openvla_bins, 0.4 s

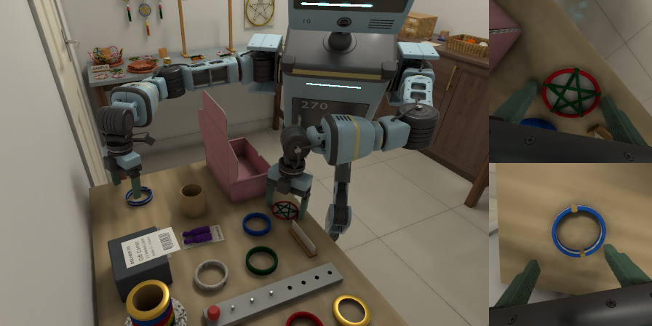R -341 71 930, -5 86 51, 78 35 -52, 89. L 114 128 904, -6 86 50, 84 31 -44, 89. Base. Camera 626, 0 -83 -56

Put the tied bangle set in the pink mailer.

128 128 128 128 128 128 206 128 128 128 128 128 128 165 128 128 128
